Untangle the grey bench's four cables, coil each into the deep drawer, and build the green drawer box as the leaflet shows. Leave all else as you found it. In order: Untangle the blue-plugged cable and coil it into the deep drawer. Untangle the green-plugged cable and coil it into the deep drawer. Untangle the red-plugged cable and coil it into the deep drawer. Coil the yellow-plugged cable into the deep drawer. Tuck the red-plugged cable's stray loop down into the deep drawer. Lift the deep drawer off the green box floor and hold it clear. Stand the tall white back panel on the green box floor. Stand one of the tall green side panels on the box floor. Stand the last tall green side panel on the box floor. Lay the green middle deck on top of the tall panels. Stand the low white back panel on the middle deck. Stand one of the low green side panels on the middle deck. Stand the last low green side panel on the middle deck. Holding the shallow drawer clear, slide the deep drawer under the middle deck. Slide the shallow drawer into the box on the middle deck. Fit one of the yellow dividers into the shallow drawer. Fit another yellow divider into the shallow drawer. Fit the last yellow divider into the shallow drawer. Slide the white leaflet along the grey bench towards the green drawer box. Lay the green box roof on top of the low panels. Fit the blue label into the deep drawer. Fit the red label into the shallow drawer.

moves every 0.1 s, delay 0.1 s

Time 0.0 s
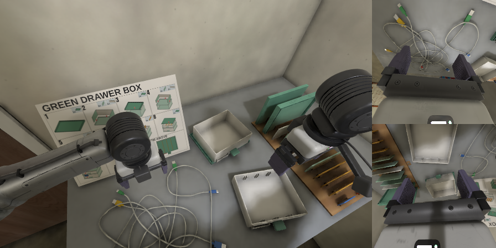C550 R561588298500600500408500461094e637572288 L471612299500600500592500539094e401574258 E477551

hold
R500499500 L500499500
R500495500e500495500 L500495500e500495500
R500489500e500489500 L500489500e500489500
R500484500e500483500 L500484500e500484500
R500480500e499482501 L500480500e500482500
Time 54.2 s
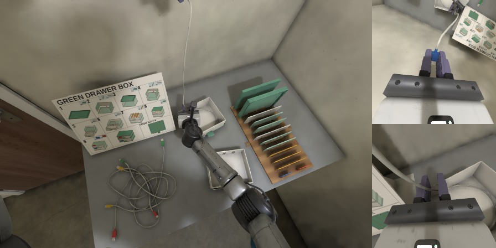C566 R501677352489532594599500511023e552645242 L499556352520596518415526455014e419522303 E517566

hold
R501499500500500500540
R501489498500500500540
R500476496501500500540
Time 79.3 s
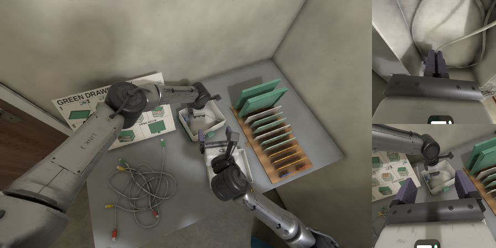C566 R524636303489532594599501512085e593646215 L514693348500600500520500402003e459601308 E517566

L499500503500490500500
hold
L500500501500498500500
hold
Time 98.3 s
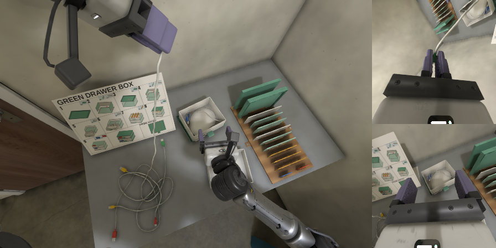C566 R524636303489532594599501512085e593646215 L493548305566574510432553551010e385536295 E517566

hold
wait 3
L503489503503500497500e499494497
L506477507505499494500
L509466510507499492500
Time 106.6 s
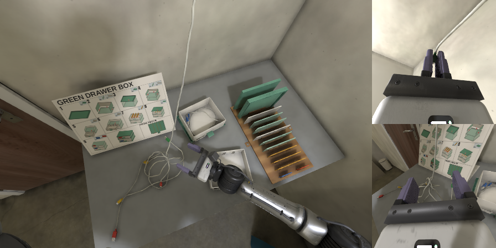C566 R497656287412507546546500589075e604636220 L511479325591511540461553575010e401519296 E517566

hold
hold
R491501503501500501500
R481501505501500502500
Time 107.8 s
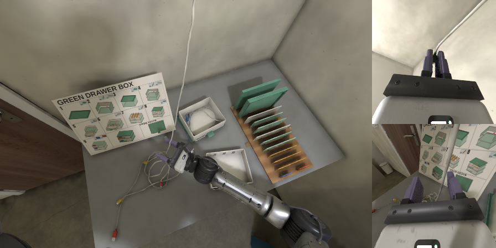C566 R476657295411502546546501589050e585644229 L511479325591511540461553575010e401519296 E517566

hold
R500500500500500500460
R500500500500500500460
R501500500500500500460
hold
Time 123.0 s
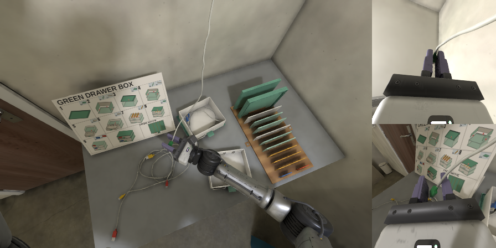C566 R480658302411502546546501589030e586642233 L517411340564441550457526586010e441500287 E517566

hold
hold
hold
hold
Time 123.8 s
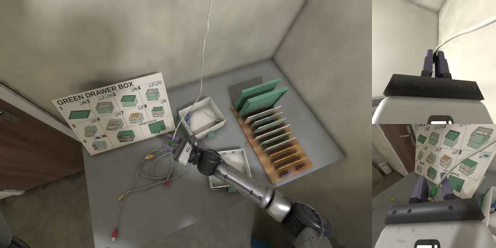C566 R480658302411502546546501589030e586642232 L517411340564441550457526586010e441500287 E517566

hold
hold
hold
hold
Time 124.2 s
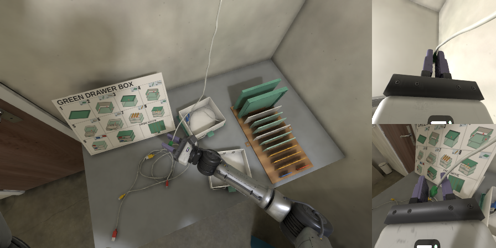C566 R480658302411502546546501589030e586642232 L517411340564441550457526586010e441500287 E517566

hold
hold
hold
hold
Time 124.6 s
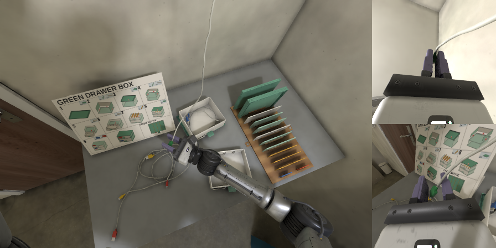C566 R480658302411502546546500589030e586642232 L517411340564441550457526586010e441500287 E517566

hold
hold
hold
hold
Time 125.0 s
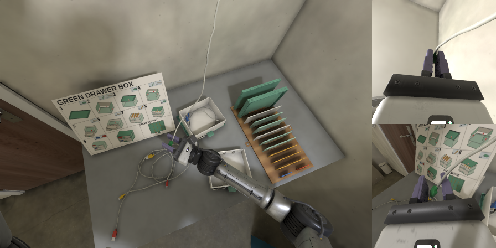C566 R480658302411502546546500589030e586642232 L517411340564441550457526586010e441500287 E517566

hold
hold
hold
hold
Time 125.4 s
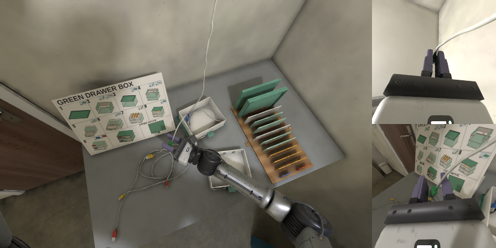C566 R480658302411502546546500589030e586642232 L517411340564441550457526586010e441500287 E517566

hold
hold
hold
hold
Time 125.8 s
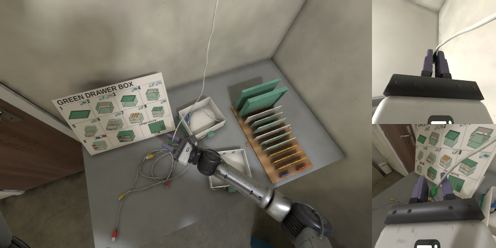C566 R480658302411502546546500589030e586642232 L517411340564441550457526586010e441500287 E517566

R500500500500500500497
hold
hold
hold
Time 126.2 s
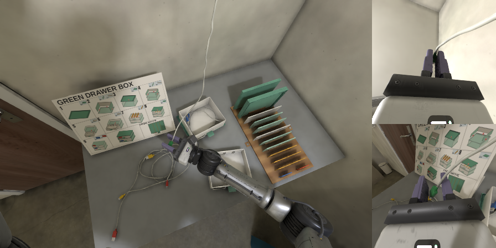C566 R480658302411502546546500589027e586642232 L517411340564441550457526586010e441500287 E517566

R500500500500500500497
hold
R500500500500500500497
hold
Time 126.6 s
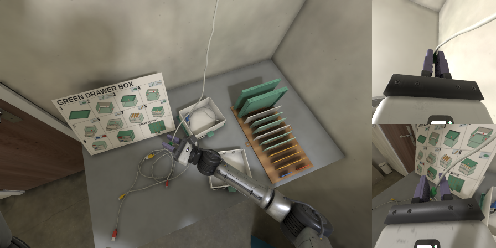C566 R480658302411502546546500589021e586642232 L517411340564441550457526586010e441500287 E517566

R500500500500500500497
hold
R500500500500500500497
hold
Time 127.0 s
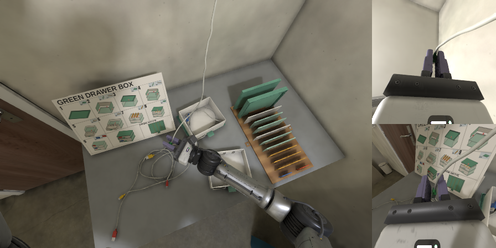C566 R480658302411502546546501589015e586642232 L517411340564441550457526586010e441500287 E517566

R500500500500500500497
hold
R500500500500500500497
hold
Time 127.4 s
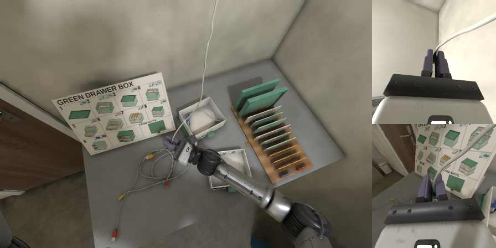C566 R480658302411502546546501589008e586642232 L517411340564441550457526586010e441500287 E517566

R500500500500500500497
hold
hold
hold
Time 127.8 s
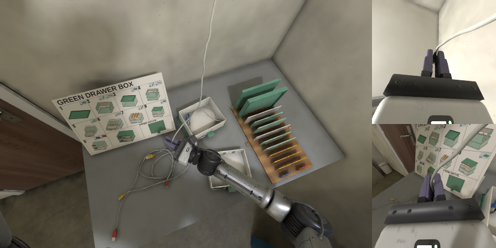C566 R480658302411502546546501589007e586642232 L517411340564441550457526586010e441500287 E517566

hold
hold
R505500506499504499500 L500495500501499498500
R510501514498508499500 L499491501502498496500
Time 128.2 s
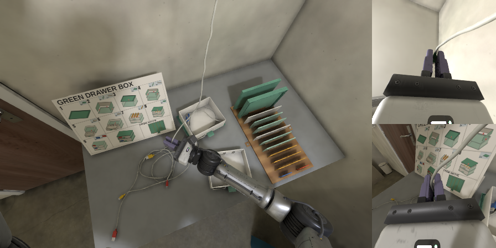C566 R481658302412502547547501588007e586642232 L516411340563441550457526586010e441500287 E517566

R516502520497511498500 L499488501503497496500
R519502524496514497500 L498488502503497496500
R521501527496516497500 L499489500503497496500
R521502528496516497500 L498491501502498496500
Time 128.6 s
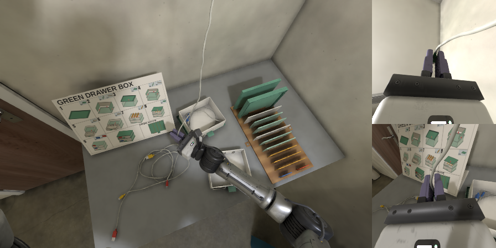C566 R488659312422508562562503578007e586643231 L516406340558435550455525586010e446499286 E517566

R522503528496516497500
R523502528496517497500e489508495
R522502527496517497500
R522503526496517497500
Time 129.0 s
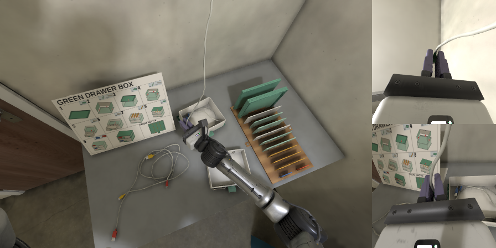C566 R498660324440516578580504560007e583645229 L516405341555433550454526585010e449499285 E517566

R523502527496517497500
R523502526495516497500
R523502526495516497500
R523501526496517497500
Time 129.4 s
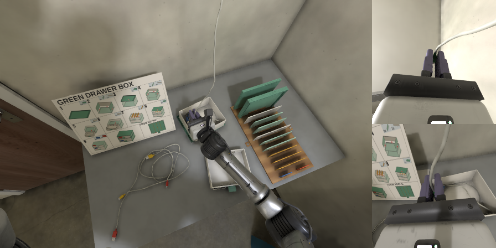C566 R508661336462524589592504539007e577647230 L516405341555433550454526585010e449498285 E517566

R521502525496516497500
R519503522496514497500e480501508
R516501518497511498500e483501506
R510501511498508499538e489500505
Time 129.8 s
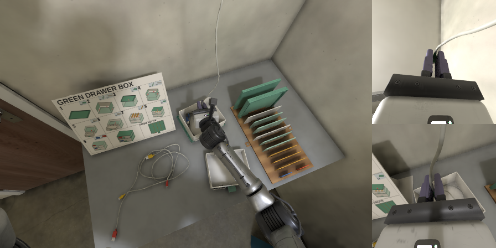C566 R517662346483530594599501517007e570647234 L516405340555433550455526585010e449499285 E517566

R505501505499505499500
hold
R500500500
hold
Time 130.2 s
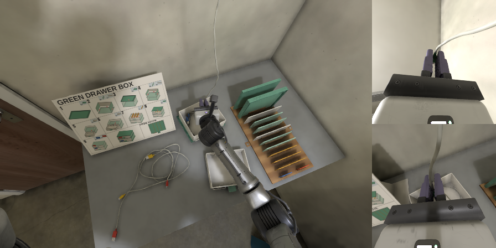C566 R519662348489532594599500511011e566647235 L516405341555433550454526585010e449499285 E517566

hold
hold
hold
hold
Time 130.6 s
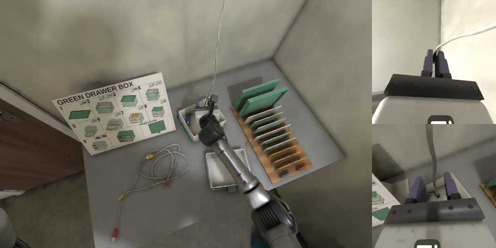C566 R519662348489532594599500511045e566647235 L516405341555433550454526585010e449499285 E517566

hold
hold
hold
hold
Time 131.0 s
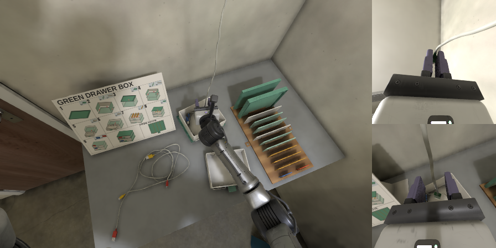C566 R519662348489532594599500511045e566647235 L516405341555433550454526585010e449499285 E517566

hold
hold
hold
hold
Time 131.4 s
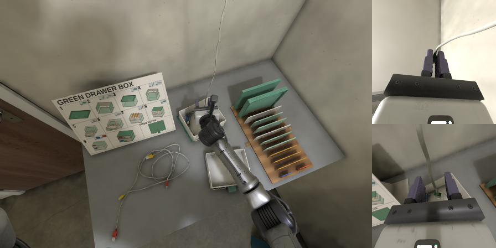C566 R519662348489532594599500511045e566647235 L516405341555433550454526585010e449499285 E517566

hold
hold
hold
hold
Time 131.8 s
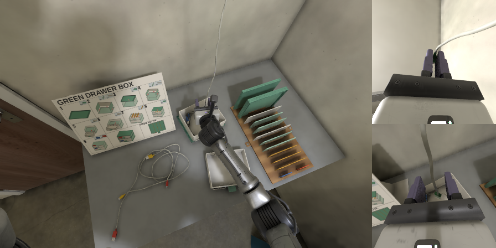C566 R519662348489532594599500511045e566647235 L516405341555433550454526585010e449499285 E517566

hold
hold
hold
R501491501500500500485
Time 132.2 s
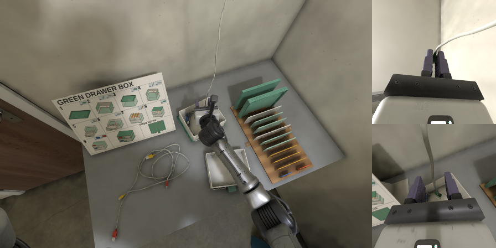C566 R519662348489532594599500511045e566647235 L516405341555433550454526585010e449499285 E517566

R501482502
R501477503
R501476502
R501479501
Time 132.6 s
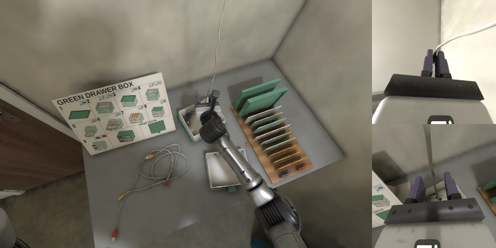C566 R519654349489532594599500511039e569646237 L516405341555433550454526585010e449499285 E517566

R501483501
R500491501
hold
hold
